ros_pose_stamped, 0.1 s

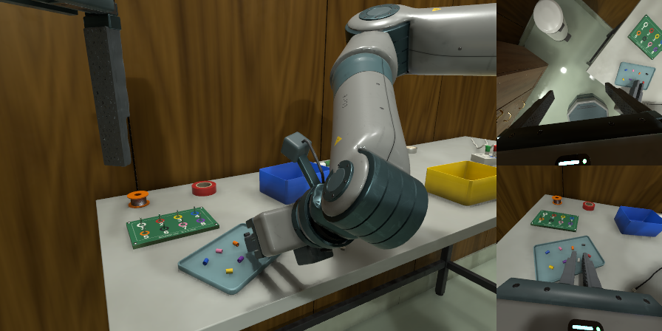R 634 -252 29, 58 -58 -57, -70 -71 0, 15. L 713 17 219, 0 0 -100, 0 -100 0, 128. Camera 504 182 287, 31 -91 -28, -95 -31 -2
right_pose: {position: {x: 0.6343, y: -0.2519, z: 0.0288}, orientation: {x: 0.820, y: -0.337, z: 0.428, w: 0.175}}
right_gripper: {position: 0.0150}
left_pose: {position: {x: 0.7126, y: 0.0174, z: 0.2192}, orientation: {x: -1.000, y: 0.000, z: 0.001, w: 0.001}}
left_gripper: {position: 0.1280}

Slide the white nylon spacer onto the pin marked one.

right_pose: {position: {x: 0.6352, y: -0.2530, z: 0.0218}, orientation: {x: 0.820, y: -0.337, z: 0.428, w: 0.175}}
left_pose: {position: {x: 0.7126, y: 0.0173, z: 0.2192}, orientation: {x: -1.000, y: 0.000, z: 0.001, w: 0.001}}
